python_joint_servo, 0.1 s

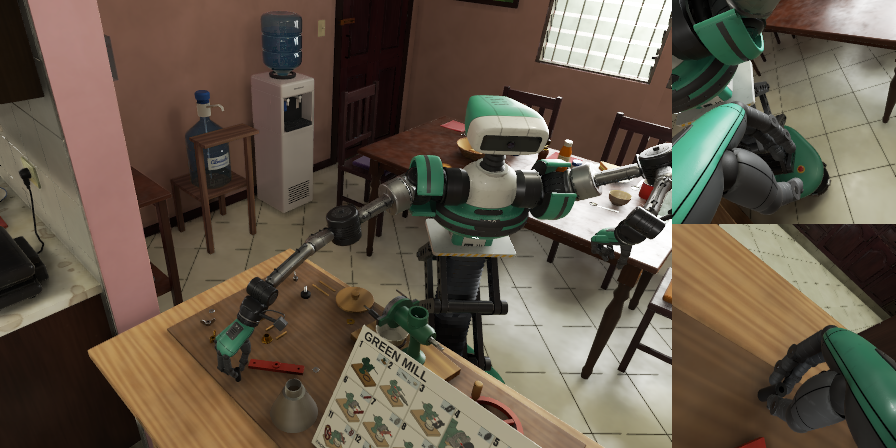R joints 74 59 -64 26 70 -47 17, 537 -734 46, -1 1 -100, 67 -74 -1, 7, tips 16 34 124, 24 56 125, 7 54 125, -10 40 59, -21 40 53. L joints 149 44 -134 100 144 -115 -120, 356 268 296, -3 29 -96, 98 20 3, 26, tips 15 -26 125, 24 -67 125, 6 -67 125, -10 -40 66, -21 -39 59. Torso joints 248. Base. Camera 1403 -520 1026, -85 3 -52, 1 100 4
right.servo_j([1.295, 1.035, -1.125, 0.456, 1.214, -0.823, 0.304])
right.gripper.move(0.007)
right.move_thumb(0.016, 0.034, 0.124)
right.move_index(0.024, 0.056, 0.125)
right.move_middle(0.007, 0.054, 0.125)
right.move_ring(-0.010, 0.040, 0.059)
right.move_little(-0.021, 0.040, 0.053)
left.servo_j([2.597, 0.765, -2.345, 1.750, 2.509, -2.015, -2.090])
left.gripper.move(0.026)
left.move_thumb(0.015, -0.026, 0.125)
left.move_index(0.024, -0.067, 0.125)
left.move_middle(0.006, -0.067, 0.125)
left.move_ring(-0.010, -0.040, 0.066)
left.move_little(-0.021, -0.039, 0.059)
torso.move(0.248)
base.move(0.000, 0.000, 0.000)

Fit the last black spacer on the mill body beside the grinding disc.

right.servo_j([1.302, 1.056, -1.125, 0.493, 1.203, -0.842, 0.321])
right.gripper.move(0.000)
right.move_thumb(0.015, 0.043, 0.121)
right.move_index(0.023, 0.052, 0.123)
right.move_middle(0.006, 0.050, 0.123)
right.move_ring(-0.010, 0.041, 0.057)
right.move_little(-0.021, 0.041, 0.052)
left.move_thumb(0.015, -0.025, 0.125)
